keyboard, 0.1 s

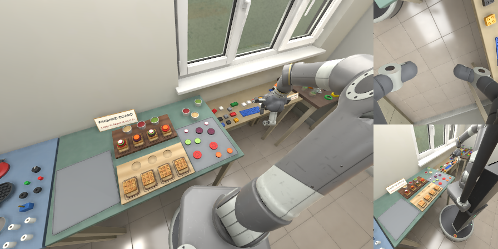R 431 600 510, 0 100 3, 9 -3 100, 51, tips 0 -38 161, 30 122 160, 0 36 163, -30 121 160. Base. Camera 778, 0 79 61, 100 0 0

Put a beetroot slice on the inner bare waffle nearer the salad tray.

> a24 f2 w2 e3 x3 thumb 0 0 -1 middle 0 0 -1
